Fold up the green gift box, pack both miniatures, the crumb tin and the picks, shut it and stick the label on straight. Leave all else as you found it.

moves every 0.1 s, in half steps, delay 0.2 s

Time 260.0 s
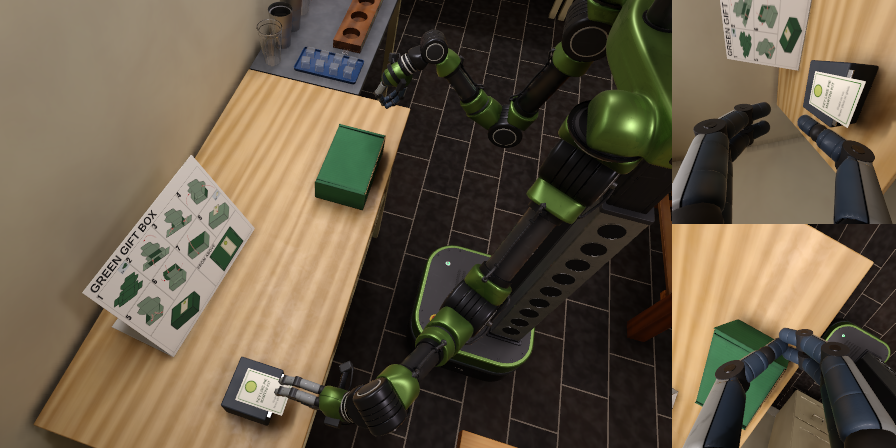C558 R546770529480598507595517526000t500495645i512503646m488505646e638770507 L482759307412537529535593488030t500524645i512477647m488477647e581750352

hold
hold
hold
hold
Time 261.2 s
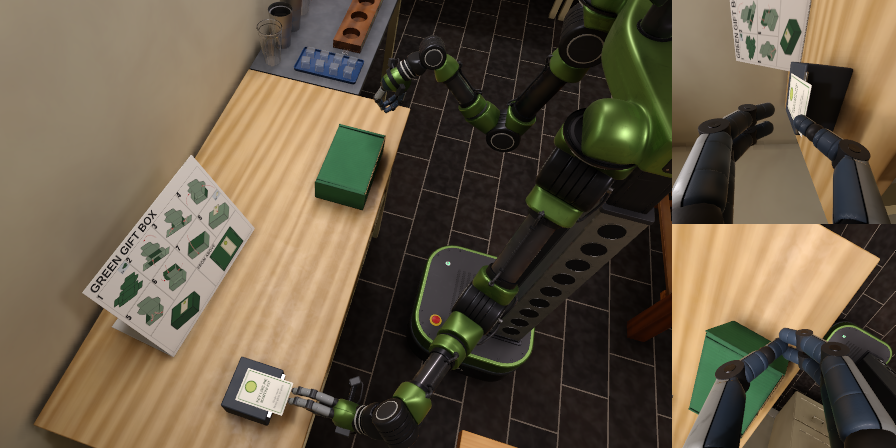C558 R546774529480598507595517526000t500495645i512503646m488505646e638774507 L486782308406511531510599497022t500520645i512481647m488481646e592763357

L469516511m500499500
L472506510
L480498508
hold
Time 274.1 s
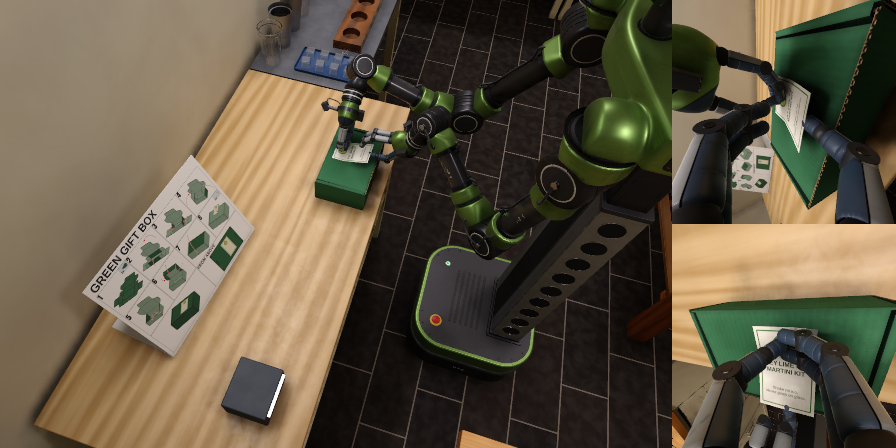C558 R512783495487595471527531591000t500494644i512501645m488502644e605760511 L531777489416547527545588486040t500532645i512475646m488475646e612774412

Rt500501500 L501494498t500501501
L500494500t500498501
L500494500t500496501
Lt500495501
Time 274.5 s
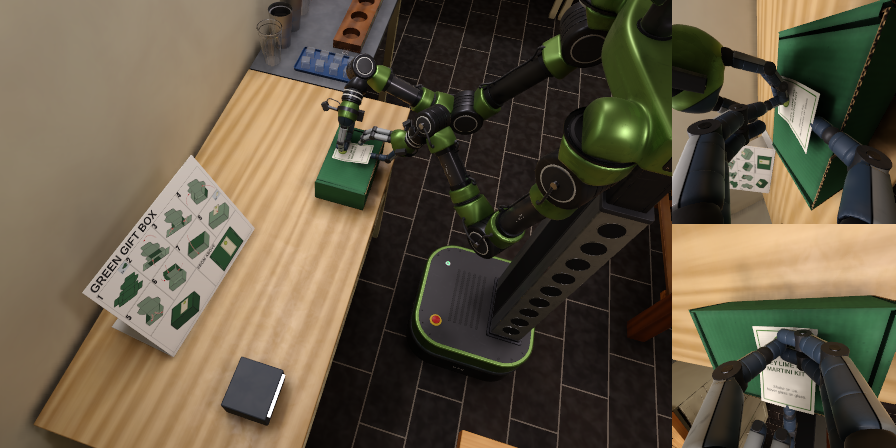C558 R512783495487595471527531591000t500494644i512501645m488502644e605760511 L531776489416547527545588486049t500538644i512473646m488472647e612774412

Lt500494501
Lt500495501
Lt500495501
hold
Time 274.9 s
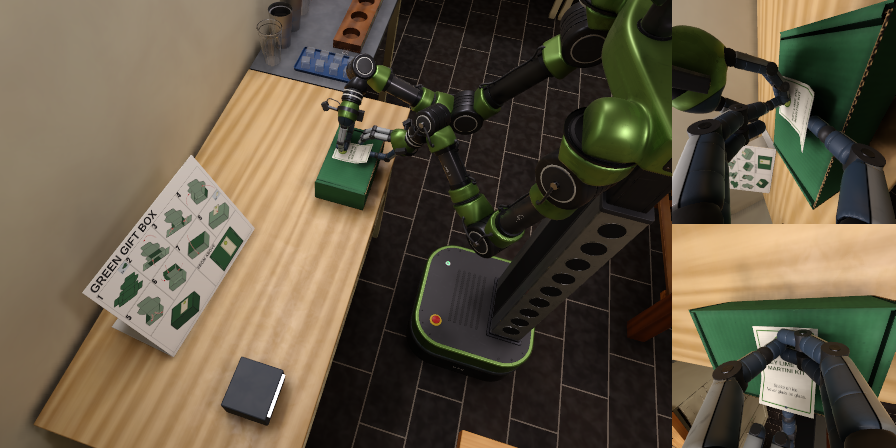C558 R512783495487595471527531591000t500494644i512501645m488502644e605760511 L531775489416547527545588486044t500533645i512472646m488472647e611774413

L503500499t500497500
L507502499
L511504497
Rt500500499 L513504496
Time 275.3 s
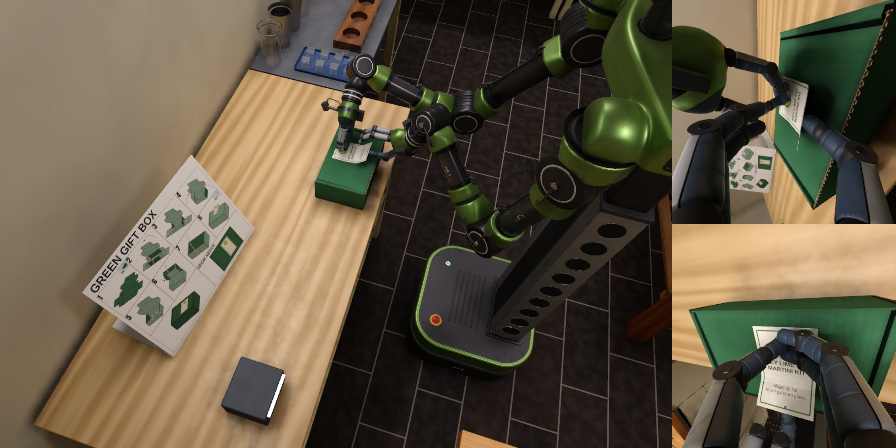C558 R512783495487595471527531591000t500494644i512501645m488502644e605760511 L531775489416547527545588485039t500529646i512472646m488472647e611774413

L513502496
L516500495t500501499
Rt500501500i500503501 L514500494
L514502494
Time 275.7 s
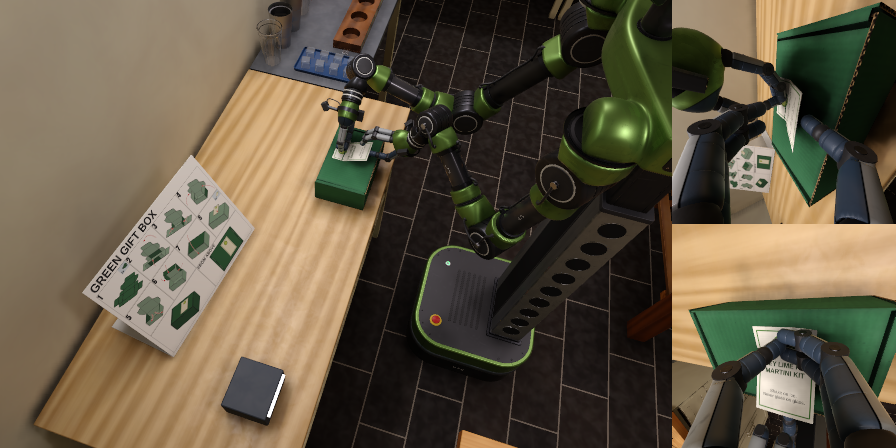C558 R512783495487595471527531591000t500493644i512501644m488502644e605760511 L533776489416547527545588485038t500528646i512472646m488472647e612774412

L514502494t500501500
L514502494
L514500494
L512500495
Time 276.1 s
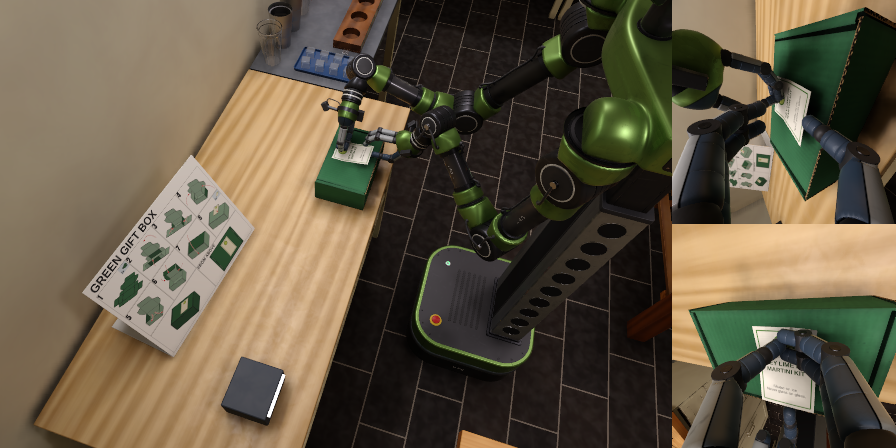C558 R512783495487595471527531591000t500493644i512501644m488502644e605760511 L535776488416547527545588486039t500529645i512472646m488472647e613775410

hold
hold
hold
R504496497 L515488490
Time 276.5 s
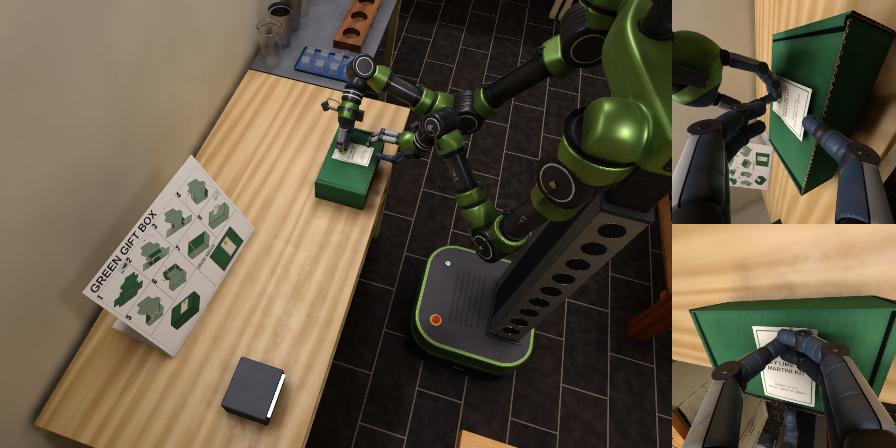C558 R512783495487595471527531591000t500493644i512501644m488502644e605760511 L537776487416547527545588486040t500529645i512472646m488472647e614775409

R504486497 L525476475
R514478494 L521474443503500504500
R529474492i500501501 L507476413504502505500
R548480487 L489474397501500503500
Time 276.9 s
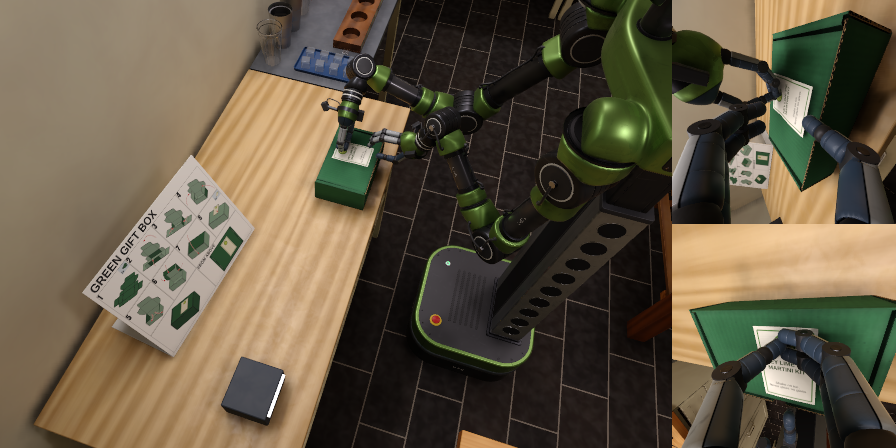C558 R512783495487595471527531591000t500494644i512503645m488503645e605760510 L538775486416547527545588486040t500529645i512472646m488472647e615775408

R558488483 L475468397498500499500
R548504487 L477474427496498498500
R529516492i500499500 L486484459
R513524498t500501500 L494494486
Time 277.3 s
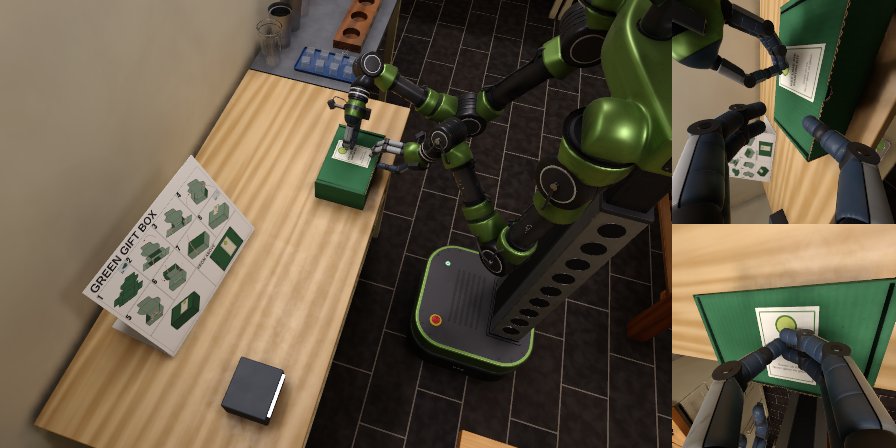C558 R518780493487595471527531591000t500494644i512504646m488504646e609763510 L537771472416546528544589486040t500529645i512472646m488472647e619776400

R504528500
R503520499
Rt500501500
hold
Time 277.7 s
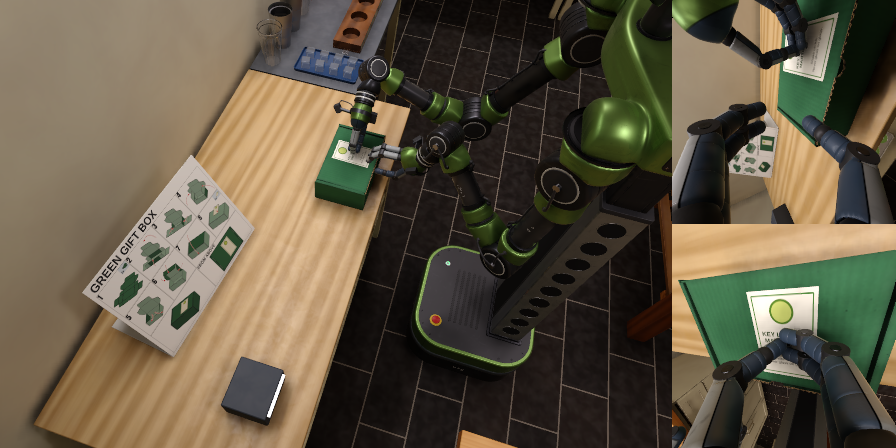C558 R521783493487595471527531591000t500494644i512503646m488504646e613765509 L535769467416547527544588485040t500529645i512472646m488472647e619776399

R501506498
R501496498
R504486497
R513478493
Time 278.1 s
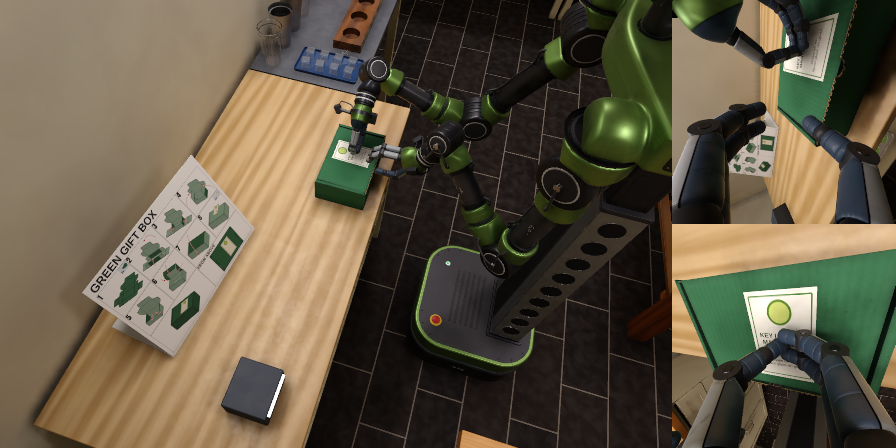C558 R521784493487595471527531591000t500494644i512502645m488503645e613765509 L536769467416547527544588485040t500529645i512472646m488472647e619776399

R527474492
R546480486i500499500
R558490483
R549504485
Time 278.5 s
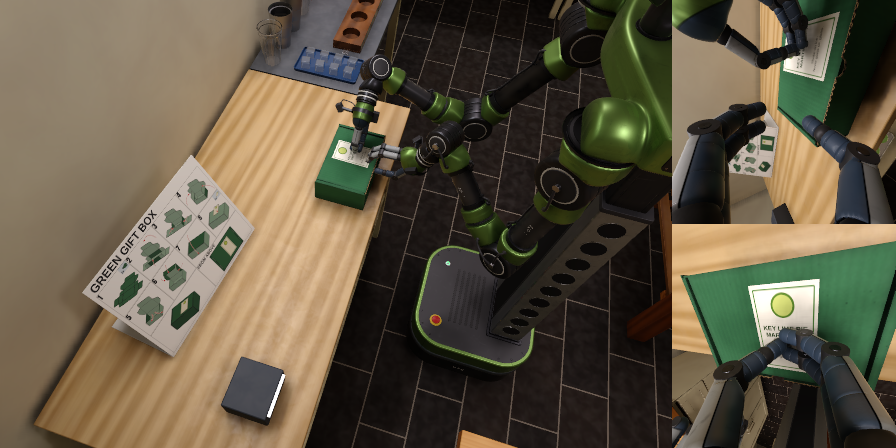C558 R523781492487595471527531591000t500494644i512503646m488504646e613766509 L535769467416547527544588485040t500529645i512472646m488472647e619776399

R530516491t500502500
R512526495
R504528497i500498499
R501520498
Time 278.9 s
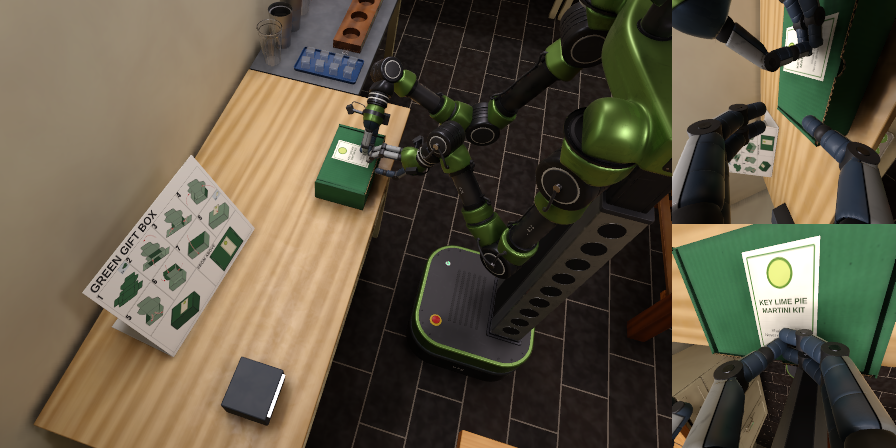C558 R530781490487595471527531591000t500495645i512503646m488504646e619769507 L536769467416547527544588485040t500529645i512472646m488472647e619776399

hold
hold
hold
hold
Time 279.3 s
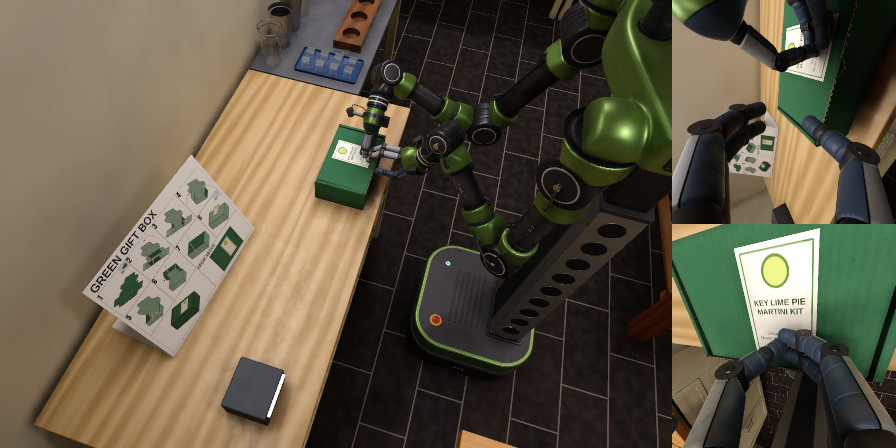C558 R530784490487595471527531591000t500495645i512502645m488503645e621769507 L536769467416547527544588485040t500529645i512472646m488472647e619776399

R499486502t500498500i500504501m500505502
R494462508t500483502i500518503m500518503
R477440531t500469502i500530503m500531503
R459426553t500467500i500532500m500534500
R446422573t500475499i500523499m500526499
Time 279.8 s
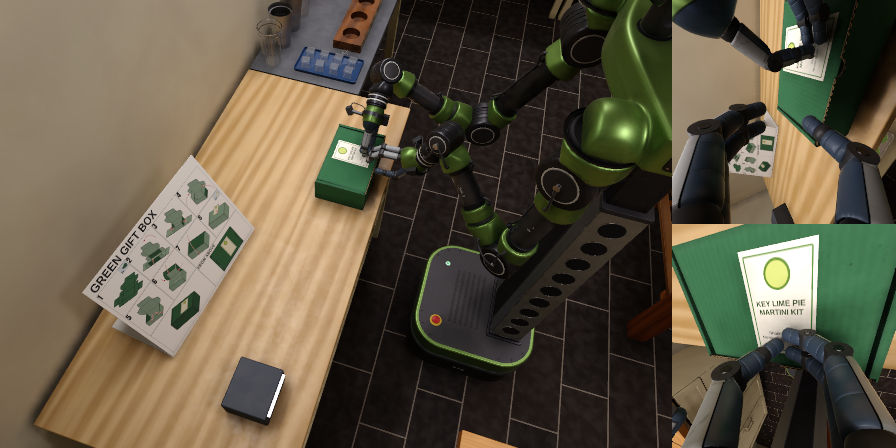C558 R529781491487595471527531591008t500486646i512511647m488512647e620769507 L535769467416547527544588485040t500529645i512472646m488472647e619776399

R439422581i500517498
R437422582
R441426578
R457444556i500502500
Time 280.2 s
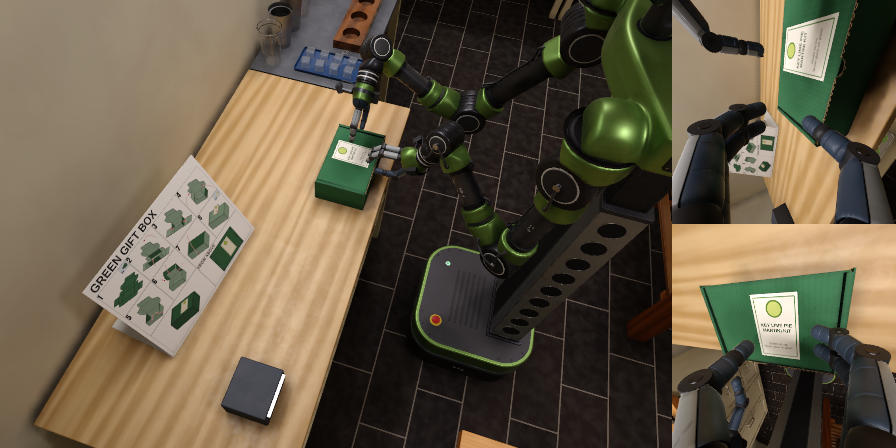C558 R521769502487595471527531591067t500457646i512539647m488542647e608762513 L535769467416547527544588485040t500529645i512472646m488472647e619776399

hold
hold
hold
hold
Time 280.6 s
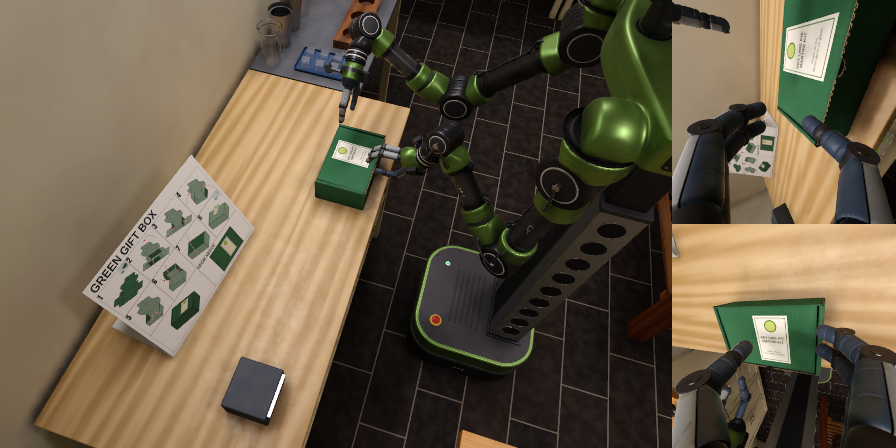C558 R514761511488595471527531591070t500456646i512543647m488543647e598754519 L535769467416547527544588485040t500529645i512472646m488472647e619776399

hold
L504480475494496512500t500509500i500491500m500491500
L507462452487492525500t500510500i500490500m500490500
L511448431481488535500i500491500m500491500
L512442425480486539500
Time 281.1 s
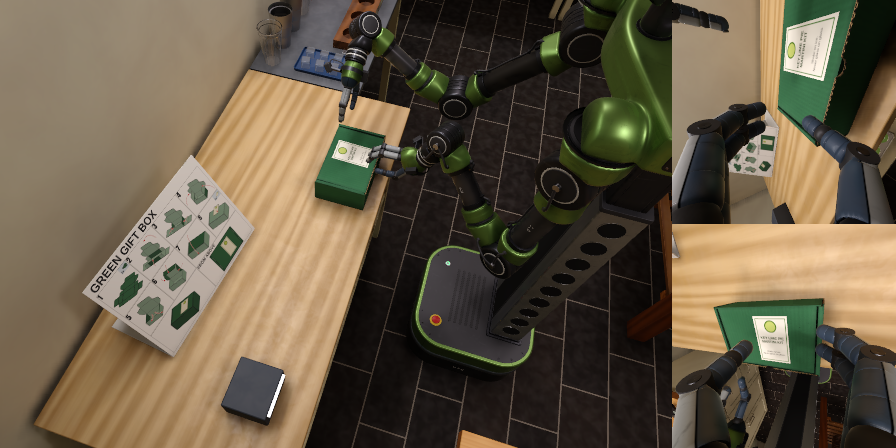C558 R514761511487595471527531591070t500456646i512543647m488543647e598754519 L535768466415546526543589485042t500530645i512471646m488471647e620776399

L513440423479484541500
L511442427478486538500
L507458447483490527500
L504476471491494518500
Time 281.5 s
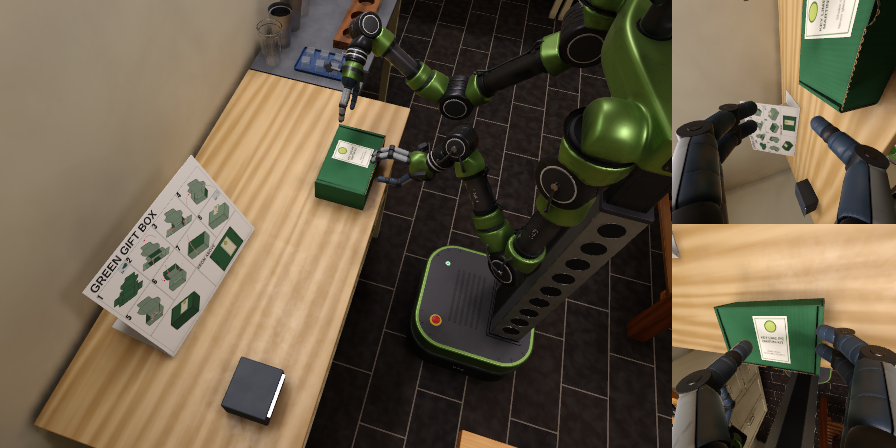C558 R514761511487595471527531591070t500456646i512543647m488543647e598754519 L537759455406530516526594478059t500539645i512463646m488463647e625776392

hold
hold
hold
hold
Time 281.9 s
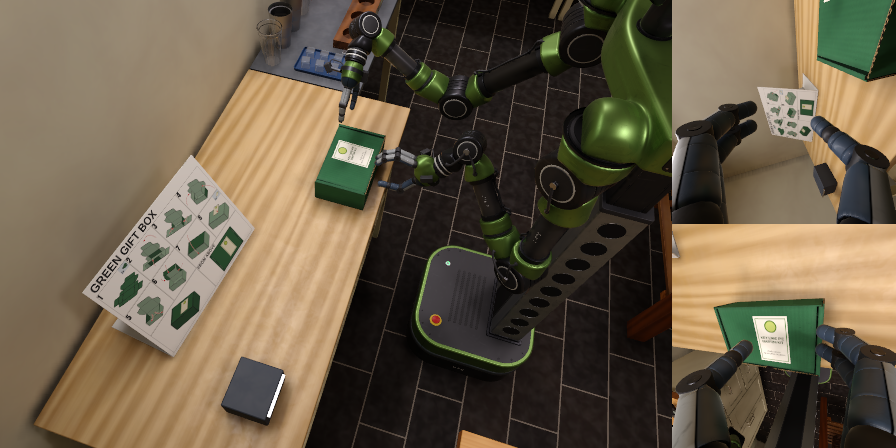C558 R514761511487595471527531591070t500456646i512543647m488543647e598754519 L537754448402519510516595472059t500539645i512463646m488462646e627776388

R503498499
hold
L504500497
hold
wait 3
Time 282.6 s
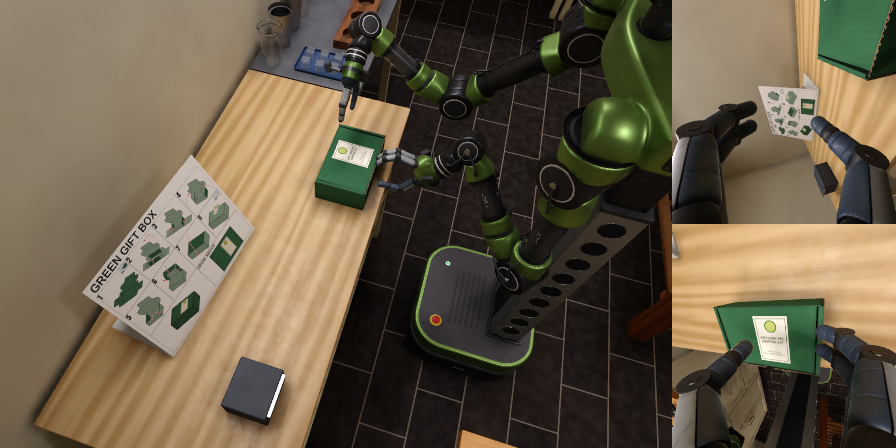C558 R514761511487595471527531591070t500456646i512543647m488543647e598754519 L537754448402519510515595472059t500539645i512463646m488462646e627776388

hold
hold
hold
hold
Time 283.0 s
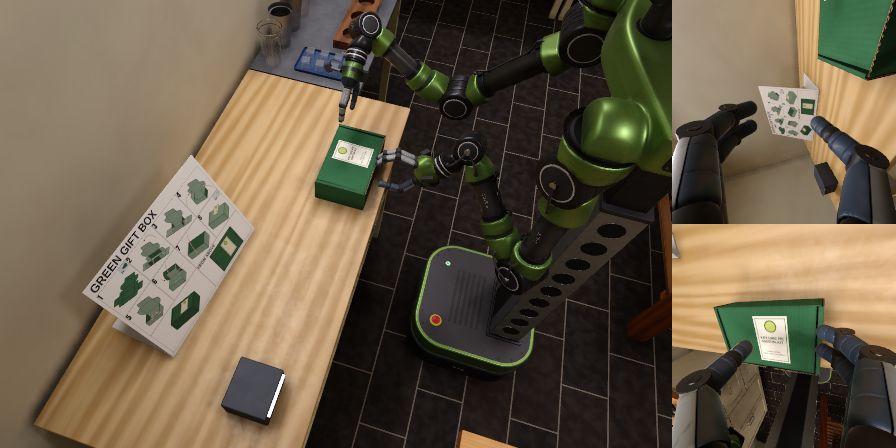C558 R514761511487595471527531591070t500456646i512543647m488543647e598754519 L538754448402519510515595472059t500539645i512463646m488462646e627776387

hold
hold
hold
hold
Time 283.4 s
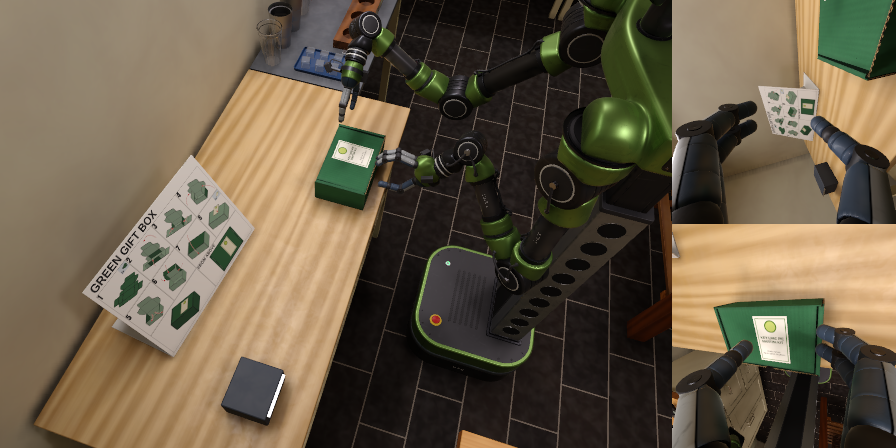C558 R514761511487595471527531591070t500456646i512543647m488543647e598754519 L538754448402519510515595472059t500539645i512463646m488462646e627776387

done
